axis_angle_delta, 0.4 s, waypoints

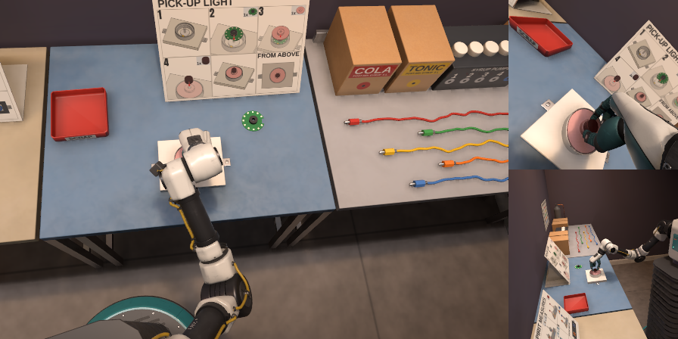R 503 -368 70, 0 -1 -100, 100 -6 0, 9, tips 18 31 124, 15 66 125, 6 44 72, -10 40 64, -21 39 58. Base. Camera 82 -281 1075, 31 -22 -92, -32 -94 12

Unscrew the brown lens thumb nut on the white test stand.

position: 0.0 0.0 0.1; rotation: 0.01 0.00 1.00 46.8; gripper: 0.0; thumb: 0.0 2.7 -1.1; index: 0.5 -2.6 -1.1; middle: 0.0 0.0 -0.5; ring: 0.0 0.0 -0.5; little: 0.1 0.0 -0.3
base: 0.0 0.0 0.0
